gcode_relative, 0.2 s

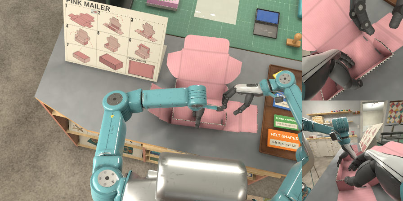R 485 -116 107, -66 32 -68, 32 94 13, 31, tips 15 24 124, 21 70 125, 4 69 125. L 438 -3 33, -49 -15 -86, -86 -10 50, 53, tips 15 -12 124, 21 -81 125, 4 -80 125. Base. Camera -19 97 1283, 37 8 -93, 22 -97 1

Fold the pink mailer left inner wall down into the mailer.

T1 G91 G1 X2.5 Y-2.5 Z4.7 A0.1 B3.7 C-6.6 S30.8
T2 G91 G1 X0.0 Y0.0 Z0.0 A0.0 B0.0 C0.0 S70.8
